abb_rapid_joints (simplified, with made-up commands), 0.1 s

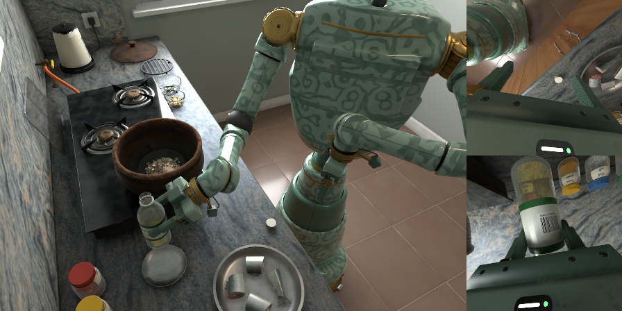R joints 31 14 -14 83 -11 -85 83, 613 -398 1056, 61 -67 -43, 72 69 -4, 59. L joints 75 16 -95 117 -146 104 147, 311 1 1023, 6 -7 -100, 97 -23 8, 110. Torso joints 460. Camera 956 -63 1714, -67 -24 -70, -34 94 1
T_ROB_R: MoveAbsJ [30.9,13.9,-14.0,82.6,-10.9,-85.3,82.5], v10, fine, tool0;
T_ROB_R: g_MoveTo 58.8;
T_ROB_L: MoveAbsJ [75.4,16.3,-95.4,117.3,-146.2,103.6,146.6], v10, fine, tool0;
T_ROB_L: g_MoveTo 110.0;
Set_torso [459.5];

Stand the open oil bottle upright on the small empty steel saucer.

T_ROB_R: MoveAbsJ [31.8,13.8,-16.3,71.9,-16.0,-76.8,87.9], v500, fine, tool0;
T_ROB_R: g_MoveTo 54.4;
T_ROB_L: MoveAbsJ [75.3,16.4,-95.4,117.4,-146.2,103.5,146.6], v10, fine, tool0;
